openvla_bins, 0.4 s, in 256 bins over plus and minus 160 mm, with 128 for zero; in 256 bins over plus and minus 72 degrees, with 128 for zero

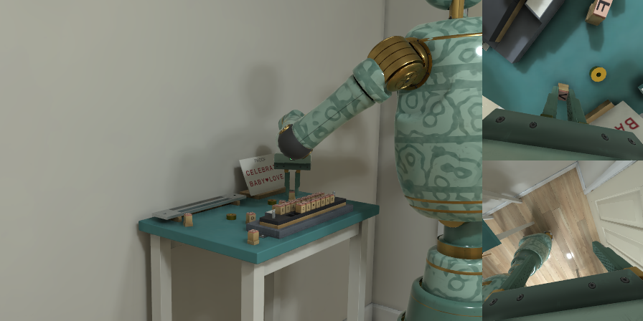R 728 -249 2025, -1 99 17, 78 -10 62, 110. L 158 96 1834, -1 98 17, -99 -3 15, 17. Base. Camera 438, 1 -99 -17

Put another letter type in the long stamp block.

128 128 128 128 128 128 255 127 81 104 128 132 129 0 128 128 128
